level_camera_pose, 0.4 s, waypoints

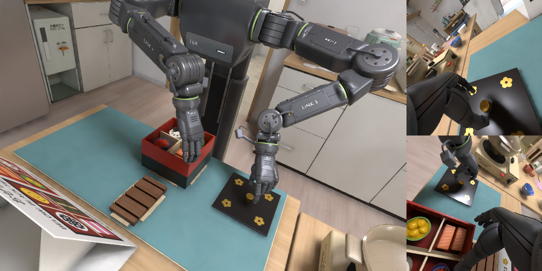R 18 402 503, -25 93 26, 61 36 -71, 81, tips 13 -10 103, 18 89 104, 4 89 105, -10 90 102, -24 87 86. L 230 498 449, 0 100 0, -2 0 100, 34, tips 12 -7 105, 13 -72 106, 5 -36 62, -9 -34 55, -18 -33 50. Base. Camera 1281, 10 59 80, 99 -17 0
R504600376475593526561536429081t500500500i500500500m500500500r500500500l500500500 L557624362500600500498500600034t500500500i500500500m500500500r500500500l500500500 B500500500

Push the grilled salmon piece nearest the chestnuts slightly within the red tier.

R514611375466591522576541449081t500501501i500499500r500499500 L558625362500600500498500600034m500500499r500499500
